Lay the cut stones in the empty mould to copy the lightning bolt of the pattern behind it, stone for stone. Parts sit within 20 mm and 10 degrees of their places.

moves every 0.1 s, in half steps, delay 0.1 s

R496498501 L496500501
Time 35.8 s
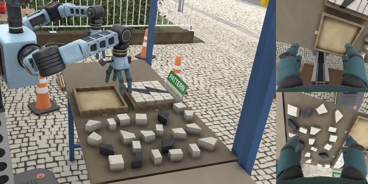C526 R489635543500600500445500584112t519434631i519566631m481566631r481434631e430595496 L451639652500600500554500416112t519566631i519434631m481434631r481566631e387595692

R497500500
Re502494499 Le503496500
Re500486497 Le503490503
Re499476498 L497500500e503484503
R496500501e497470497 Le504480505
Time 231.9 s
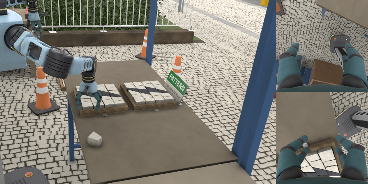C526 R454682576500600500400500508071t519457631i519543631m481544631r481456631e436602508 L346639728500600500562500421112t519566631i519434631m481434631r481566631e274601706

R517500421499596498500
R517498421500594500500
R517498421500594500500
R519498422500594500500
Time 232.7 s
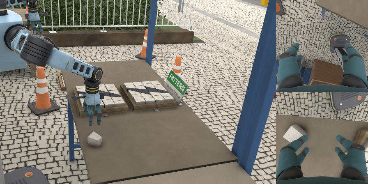C526 R462682548500600500475499597071t519457631i519543631m481544631r481456631e419587498 L346639728500600500562500421112t519566631i519434631m481434631r481566631e275601706

R519504419499596498500
R519510419499596498500
R517520421500594500500
R517526426500588500500
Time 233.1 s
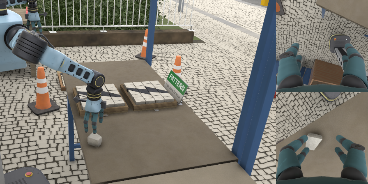C526 R466684534500600500532500595071t519457631i519543631m481544631r481456631e415585497 L346639728500600500562500421112t519566631i519434631m481434631r481566631e274601706

R512520449500562500500e497506497
R505510472
hold
hold
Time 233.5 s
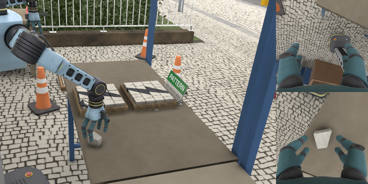C526 R468686527500600501557500582071t519457631i519543631m481544631r481456631e415585497 L346639728500600500562500421112t519566631i519434631m481434631r481566631e274601706

hold
hold
hold
R498516501t500512500i500489499m500487500r500512500
R498532501500502500500
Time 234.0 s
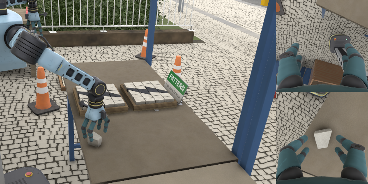C526 R468686527500600500556500583070t519457631i519543631m481544631r481456631e415585497 L346639728500600500562500421112t519566631i519434631m481434631r481566631e274601706

R498530501t500512500i500488500m500487500r500512500
Rt500512500i500488500m500488500r500512500
R499504498t500511500i500488500m500488500r500512500
Rt500502499i500496499m500497499r500503499
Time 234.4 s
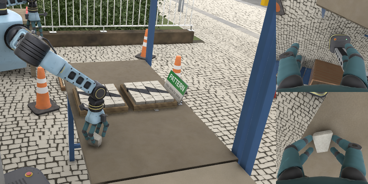C526 R468691527500600500557500582044t519471632i519531631m481528631r481471631e417587497 L346639728500600500562500421112t519566631i519434631m481434631r481566631e274601706

Rt500507497i500486496m500492497r500508497
Rt500513495i500477493m500484494r500515494
Rt500515496i500476493m500483495r500517495
R498496501m500485496r500515496
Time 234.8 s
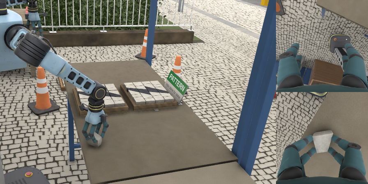C526 R468691527500600500557500582042t519471630i519530631m481523629r481477629e417587497 L346639728500600500562500421112t519566631i519434631m481434631r481566631e274601706

R498486501m500486496r500514496
R498470504
R495444519
R492424540500494500500
